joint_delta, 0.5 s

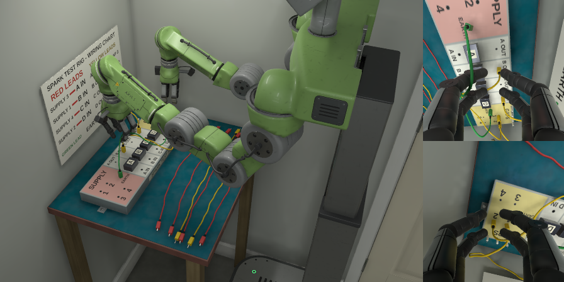R joints 5 4 82 27 53 -143 -57, 566 -252 123, 3 -5 -100, -29 95 -6, 19, tips 18 -18 147, 18 17 147, -18 18 147, -18 -18 147. L joints -16 31 56 23 60 -141 -118, 617 27 142, -1 -8 -100, 99 -17 1, 19, tips 18 18 146, 18 -17 147, -18 -18 147, -18 18 147. Torso joints 701. Base. Camera -68 1014 1092, 27 -72 -64, -93 -36 2

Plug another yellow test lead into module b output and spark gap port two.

R445417561509464356393500t500500500i500500500m500499500r500500500 L482395650477527423574501t500500500i500500500m500500501r500500500 B500500500
